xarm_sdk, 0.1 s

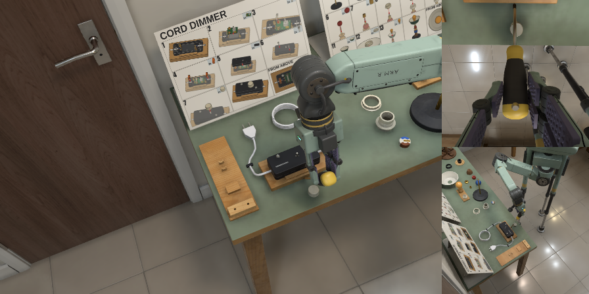R 535 -127 160, -18 18 -97, -72 -70 0, 31. Base. Camera 437 365 966, 35 -48 -80, -91 -40 -15
arm.set_servo_cartesian([535.0, -127.0, 160.2, 179.8, 15.0, -46.0])
arm.set_gripper_position(223)
base.move(0.0, 0.0, 0.0)

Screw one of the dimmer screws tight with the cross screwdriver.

arm.set_servo_cartesian([545.2, -137.2, 168.2, 179.9, 11.4, -46.0])
arm.set_gripper_position(0)
base.move(0.1, 0.0, 0.0)
